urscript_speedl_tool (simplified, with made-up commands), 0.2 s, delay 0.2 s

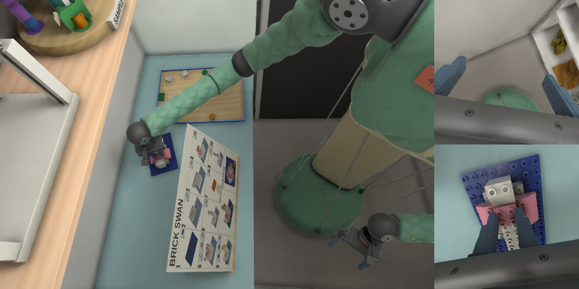R -366 979 401, 0 100 0, -96 0 -27, 24. L 372 1060 -1, -32 86 -39, -78 0 63, 110. Base. Camera 1049, -10 91 41, 99 11 0

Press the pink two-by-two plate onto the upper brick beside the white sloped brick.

right: speedl(in_tool([0.000, -0.001, 0.022, 0.00, 0.00, 0.00]), a=5)
right: rq_move(255)
left: speedl(in_tool([0.000, 0.000, 0.000, 0.00, 0.00, 0.00]), a=5)
left: rq_move(0)
set_base([0.000, 0.000, 0.00])
